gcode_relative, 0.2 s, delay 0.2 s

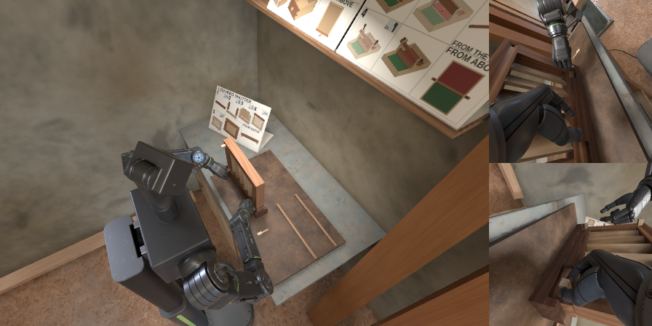R 391 159 77, 65 0 -76, 5 100 3, 4, tips 13 26 104, 13 49 105, 5 37 56, -8 35 50, -18 34 45. L 331 372 140, 29 18 -94, -46 89 3, 13, tips 12 -21 105, 13 -58 106, 6 -36 62, -8 -34 56, -18 -32 50. Base. Camera 112 -436 1278, 25 57 -78, 88 -46 -5

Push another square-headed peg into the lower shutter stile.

T1 G91 G1 X0.0 Y0.0 Z0.0 A0.0 B0.0 C0.0 S5.9
T1 M100 (thumb) -0.5 -6.4 1.3
T1 M100 (index) -1.4 6.6 0.9
T2 G91 G1 X0.0 Y0.0 Z0.0 A0.0 B0.0 C0.0 S13.8
